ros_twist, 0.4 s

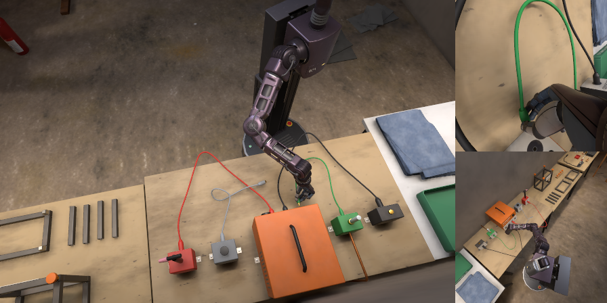R 531 -357 899, 33 -58 -75, 25 82 -52, 9, tips 12 28 105, 20 51 105, 5 48 105, -9 36 47, -18 35 43. Base. Camera 680 -785 2123, -39 20 -90, 52 85 -3

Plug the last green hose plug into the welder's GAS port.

twist: {linear: {x: 0.058, y: -0.046, z: 0.018}, angular: {x: -0.04, y: -0.08, z: 0.13}}
gripper: {position: 0.000}
thumb: {thumb_x: 0.000, thumb_y: 0.000, thumb_z: 0.000}
index: {index_x: 0.000, index_y: 0.000, index_z: 0.000}
middle: {middle_x: 0.000, middle_y: 0.000, middle_z: 0.000}
ring: {ring_x: 0.000, ring_y: 0.000, ring_z: 0.000}
little: {little_x: 0.000, little_y: 0.000, little_z: 0.000}
cmd_vel: {linear: {x: 0.000, y: 0.000}, angular: {z: 0.000}}
